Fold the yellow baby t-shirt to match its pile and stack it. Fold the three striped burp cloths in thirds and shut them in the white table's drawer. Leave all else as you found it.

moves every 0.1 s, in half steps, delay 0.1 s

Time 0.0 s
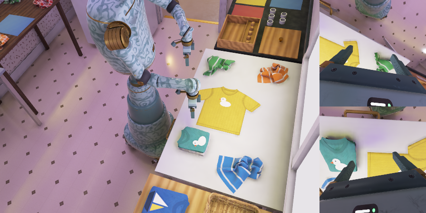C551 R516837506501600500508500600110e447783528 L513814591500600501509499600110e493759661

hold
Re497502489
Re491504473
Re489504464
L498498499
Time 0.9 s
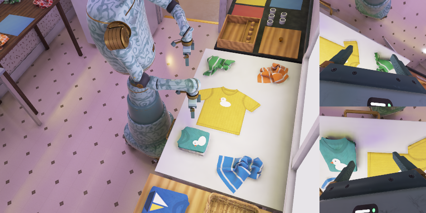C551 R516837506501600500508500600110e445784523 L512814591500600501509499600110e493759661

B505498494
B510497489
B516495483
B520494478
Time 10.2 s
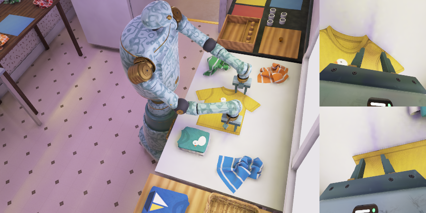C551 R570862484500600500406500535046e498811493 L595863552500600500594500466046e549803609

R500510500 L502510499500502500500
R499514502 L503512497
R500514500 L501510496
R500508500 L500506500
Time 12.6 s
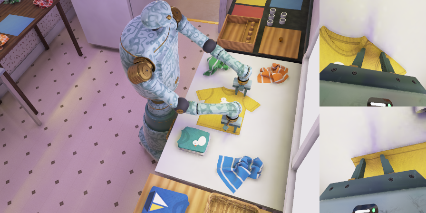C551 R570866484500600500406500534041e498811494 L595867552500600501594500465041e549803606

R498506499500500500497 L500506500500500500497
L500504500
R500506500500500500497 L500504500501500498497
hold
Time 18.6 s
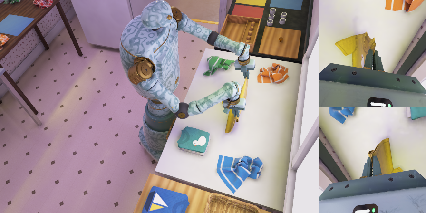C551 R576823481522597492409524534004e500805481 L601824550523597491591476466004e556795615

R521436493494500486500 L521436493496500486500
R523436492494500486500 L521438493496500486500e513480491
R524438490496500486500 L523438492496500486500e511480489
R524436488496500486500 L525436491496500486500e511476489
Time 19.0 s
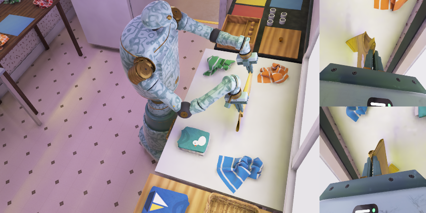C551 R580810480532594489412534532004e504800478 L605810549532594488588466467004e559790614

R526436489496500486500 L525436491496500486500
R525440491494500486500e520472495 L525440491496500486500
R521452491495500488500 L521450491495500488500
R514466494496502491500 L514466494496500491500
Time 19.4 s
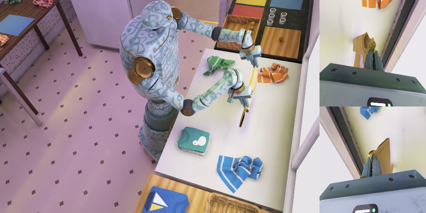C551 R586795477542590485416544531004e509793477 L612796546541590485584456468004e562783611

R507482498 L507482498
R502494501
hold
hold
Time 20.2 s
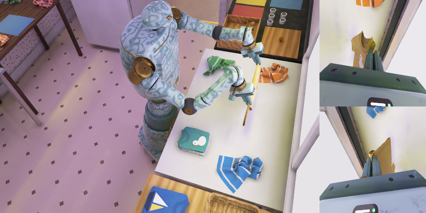C551 R588792477544588484417547531004e510792478 L613793546544588484583453469004e563782611

hold
hold
hold
hold
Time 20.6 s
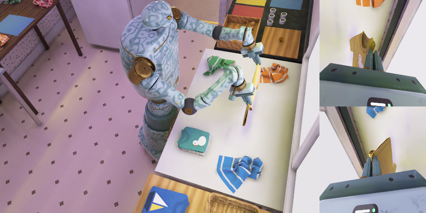C551 R588792477544588484417547531004e510792478 L613793546544588484583453469004e563782611

hold
hold
hold
hold
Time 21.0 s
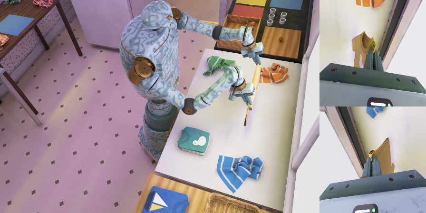C551 R588792477544588484417547531004e510792478 L613793546544588484583453469004e563782611

hold
hold
hold
hold
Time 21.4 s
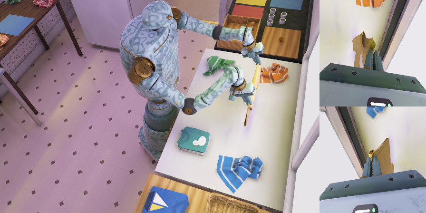C551 R588792477544588484417547531004e510792478 L613793546544588484583453469004e563782611

hold
hold
hold
hold
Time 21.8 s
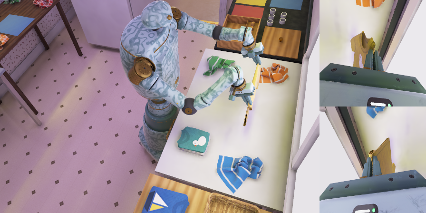C551 R588792477544588484417547531004e510792478 L613793546544588484583453469004e563782611

hold
hold
hold
hold
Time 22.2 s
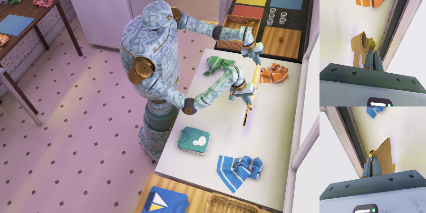C551 R588792477544588484417547531004e510792478 L613793546544588484583453469004e563782611

hold
hold
hold
hold
R491508504 L493508504
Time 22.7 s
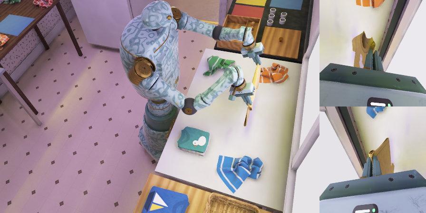C551 R588792477544588484417547531004e510792478 L613793546544588484583453469004e563782611

R483518508 L484518506
R475530509499500498500 L475530509499498498500
R470536512 L468538510
R465538515 L465540513
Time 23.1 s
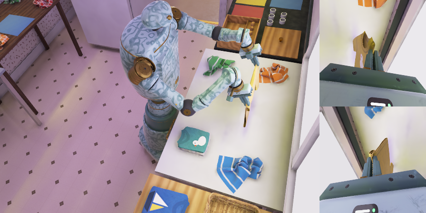C551 R585796478545588484418548531004e507796478 L610796547545588483583452470004e562785614

R465538515498498499500 L465538513
R463538515 L463538513499500498500
R461538514498500499500e461536499 L461538514
R461536514e460534501 L458536515
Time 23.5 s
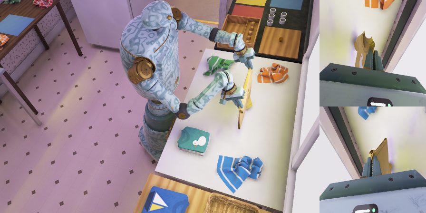C551 R577804481546587484418549530004e500805479 L603805549546587483582451470004e558792619

R461536514501500498500e459534505 L460536516
R461536514 L461536514
R461536514 L461536514
R461536514498500499500 L461536514501500498500e473528522
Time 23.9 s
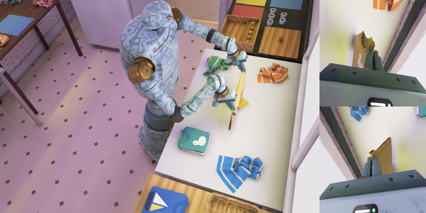C551 R569812484547587483418550530004e491812480 L595813552546587483582451471004e553798625

R463538515 L461536514e471528521
R463538515 L463538515
R463538515 L463538515
R463538515 L463540513
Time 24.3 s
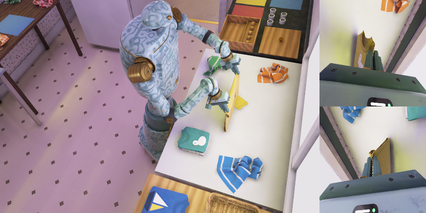C551 R561820487547587483419550529004e481819484 L587821555547587483581450471004e548804630

R463538513 L463540513
R463540513e448522521 L465538513
R463540513e448520521 L465538513
R465540513e447518525 L463540513500502500500
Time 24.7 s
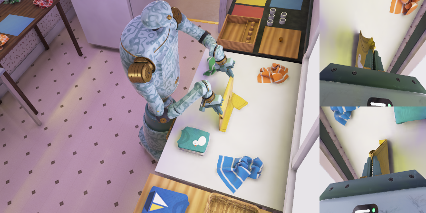C551 R553829489547587483419550529004e470824489 L579829558547587483581450471004e542808635

R465540513e447514527 L463540515
R465540515e444512528 L463540513
R463540515e445510526 L465540513
R463540513 L465540513
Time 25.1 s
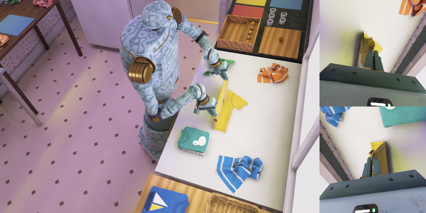C551 R545838493547587483419550530004e456828495 L570839561547587483581450470004e535811641

R463540513 L465538513
R465540513 L463540513
R463540513 L463540513
R463540513 L465540513
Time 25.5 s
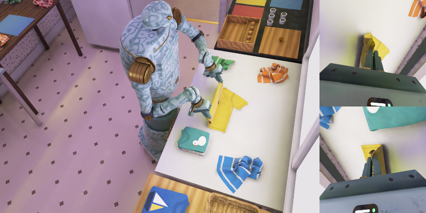C551 R539846495547587483419550530004e447829500 L564847563547586483581450470004e531813644

R463540515 L465538513
R465540515e449492513 L465540515
R463538515 L463540515
R461538514 L463538513
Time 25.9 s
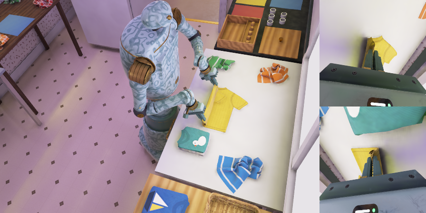C551 R531855498547587483419550530004e436828504 L556855566547586483581450470004e526814648

R463536513 L463534513
R470528510 L468526512499500502500
R477518508 L479518509
R488508505 L488510505
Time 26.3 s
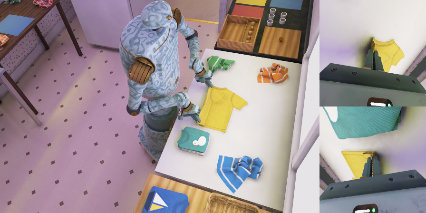C551 R524862500547587483419550530004e426825506 L549862569547587483581450470004e521815651

hold
R500500500
hold
hold
hold
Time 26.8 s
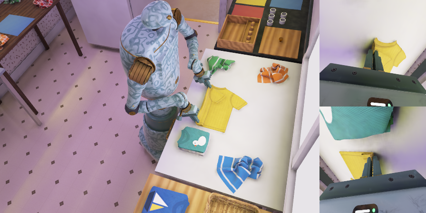C551 R522863501547587483419550530004e424825507 L547864570546587483582450470004e521815652

R500498500500500500526 L500498500501500498526
R498496501 L498496501
R495494503 L495494503
R495494505 L495492503
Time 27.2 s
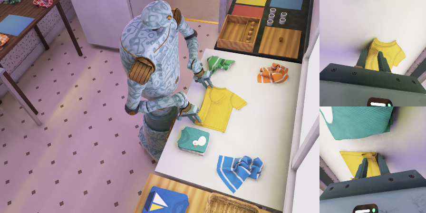C551 R522863501547587483419550530030e424825507 L547863570547586483581450470030e520815652

R495494503 L493492502
R495494503 L493494502
R493492502 L493496502
R493492502 L493494502
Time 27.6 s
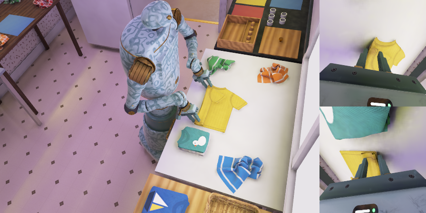C551 R521862502547587483419550530030e423824507 L546862570547586483581450470030e520815653

R493496502 L493494502
R495498503
L498500501
hold
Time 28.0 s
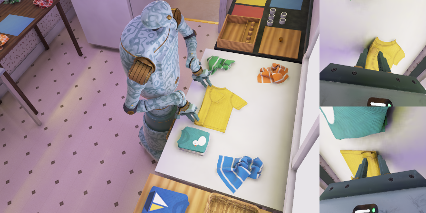C551 R519861502547587483419550530030e422824508 L545861571547586483581450470030e519815653

hold
L500498500
R498498499 L500496500
R491488502501500504500 L493488502501500502500
R486476504502500509500 L486476506502500507500
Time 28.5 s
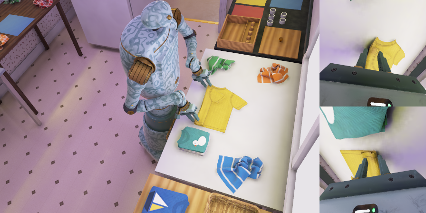C551 R519860502546587483418549530030e422824508 L545861571547587483581450470030e519815653

R486464504504500514500 L484462506504500514500
R493456504507502519500 L491456504507500521500
R504452499508502523500e574520467 L504452499510500524500
R516452494510500524500e594520447 L516454496510500524500
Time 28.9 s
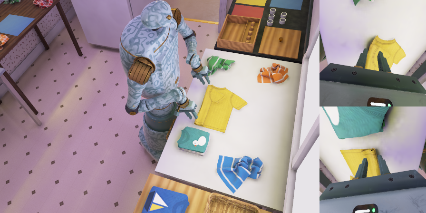C551 R517853503537592486414539532030e431827505 L542853572537592486586461468030e519816650

R521460491509500519500 L519462493507500519500
R521472493506500514500 L519474493504500514500
R511484497 L512486495504500507500
R504494499
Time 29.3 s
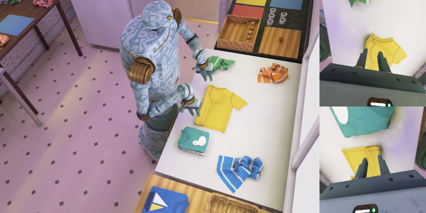C551 R520846502526596491410527534030e444828496 L546846570525596490590473467030e522817644

hold
hold
hold
hold
hold
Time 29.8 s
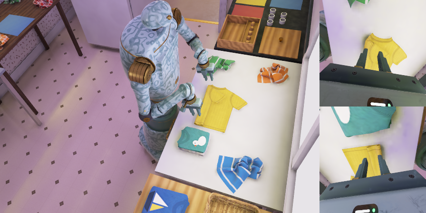C551 R521845502525596491409526533030e446828495 L546845570524597491591474466030e523817643

R500500500 L499500502
hold
L500500500
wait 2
R512500495501500502500 L513500489
R524500490501500504500 L532500476501500502500
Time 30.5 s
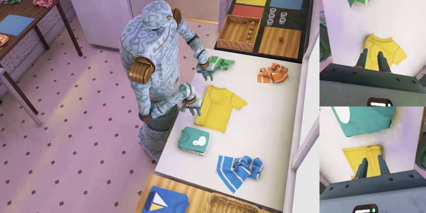C551 R521845502525596491410526533030e446828495 L546846570524597491591474466030e523817643

R538502484502500507500 L550502462502500507500
R545504479504500507500 L559502454502500509500
R549504480504500507500 L561502453502500507500
R547504480502500507500 L563504453502500507500
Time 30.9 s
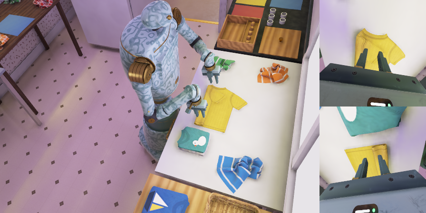C551 R528846499520598493408521534030e455828492 L556846563520598492591478466030e530817635

R547506480502500507500 L562506455502500507500
R547508482504500507500e550490491 L560508455502500507500
R545510481504500507500 L560508455502500507500
R543510481502500507500 L560510456502500507500
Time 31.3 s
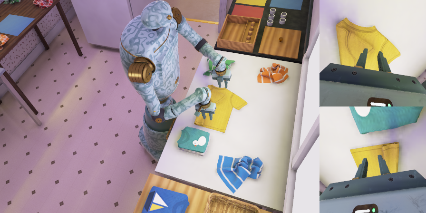C551 R539847495514599495407515534030e466826490 L569848553514599495593485465030e537814622

R545510481502500507500 L559510458500500506500
R545514481502500507500 L559514460500500506500
R542520483504500509500 L559520460502500507500
R541526480504500509500 L557526460502500507500
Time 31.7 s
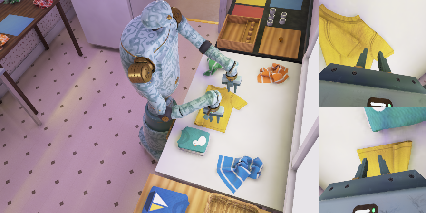C551 R548850491508600497407509534030e477823491 L581850544508600497593491465030e543809610

R540534482502500507500 L556534462502500507500
R538540484502500507500 L553540465502500507500
R530536488 L542536474501500504500
R521526491501500502500 L530526481501500502500
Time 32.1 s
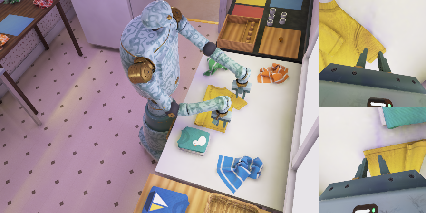C551 R557857487501600499406501535030e486819495 L593858536501600499594499465030e548800595

R509514496 L517514492
hold
L500500500
hold
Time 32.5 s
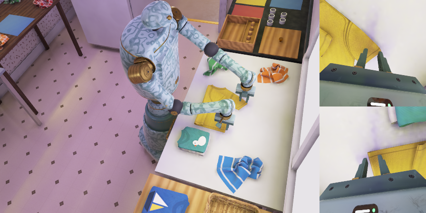C551 R560861486500600500406500535030e490817497 L597861534500600500594500465030e549794588

L500500500
R498506499 L499508502
R498514499 L499516502
R498520499e498500501 L499520502500498500500
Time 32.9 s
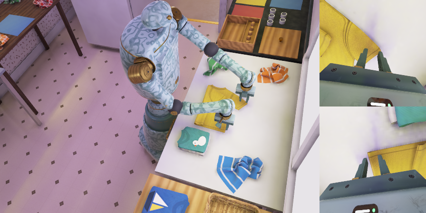C551 R560862485500600500406500535030e489818498 L597862534500600500594500465030e549795588

R501518498e498500499 L499518502
R499510498 L499512502
hold
L500498500499500498500
